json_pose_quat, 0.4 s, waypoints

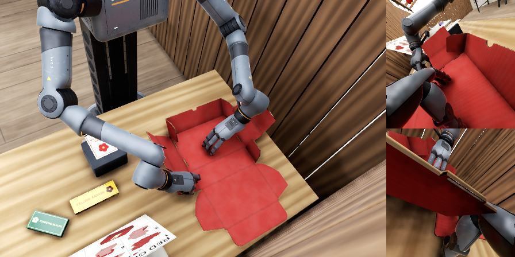R 625 -100 5, 7 14 -99, 43 89 15, 31, tips 17 13 109, 27 78 109, 6 44 75, -13 40 67. L 538 121 16, 2 -3 -100, -4 100 -4, 96, tips 17 13 121, 29 -106 123, 6 -107 125, -18 -107 121. Base. Camera 891 -427 1055, -36 40 -84, 56 81 14
{"right": {"position": [0.625, -0.100, 0.005], "rotation": [0.018, 0.224, 0.971, 0.075], "gripper": 0.031, "thumb": [0.017, 0.013, 0.109], "index": [0.027, 0.078, 0.109], "middle": [0.006, 0.044, 0.075], "ring": [-0.013, 0.040, 0.067]}, "left": {"position": [0.538, 0.121, 0.016], "rotation": [0.009, -0.018, 1.000, -0.018], "gripper": 0.096, "thumb": [0.017, 0.013, 0.121], "index": [0.029, -0.106, 0.123], "middle": [0.006, -0.107, 0.125], "ring": [-0.018, -0.107, 0.121]}, "base": [0.000, 0.000, 0.000]}

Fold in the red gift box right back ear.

{"right": {"position": [0.630, -0.095, 0.018], "rotation": [0.021, 0.228, 0.970, 0.078], "gripper": 0.026, "thumb": [0.018, 0.018, 0.107], "index": [0.027, 0.077, 0.108], "middle": [0.006, 0.044, 0.074]}, "left": {"position": [0.536, 0.123, -0.004], "rotation": [-0.003, -0.018, 1.000, -0.007], "gripper": 0.088, "thumb": [0.017, 0.008, 0.122], "middle": [0.006, -0.101, 0.127]}, "base": [0.000, 0.000, 0.001]}
